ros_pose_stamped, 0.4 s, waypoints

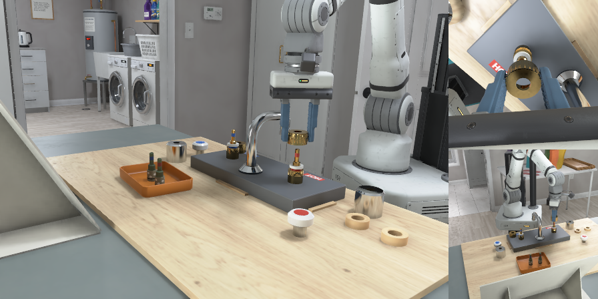R 451 299 938, -1 0 -100, 98 -19 -1, 39. Camera 765 1055 1117, -21 -94 -26, -98 21 3
pose: {position: {x: 0.4506, y: 0.2993, z: 0.9379}, orientation: {x: -0.771, y: -0.637, z: 0.006, w: 0.003}}
gripper: {position: 0.0386}

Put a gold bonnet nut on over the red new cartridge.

pose: {position: {x: 0.4499, y: 0.3007, z: 0.9247}, orientation: {x: -0.772, y: -0.635, z: 0.006, w: 0.003}}
gripper: {position: 0.0003}
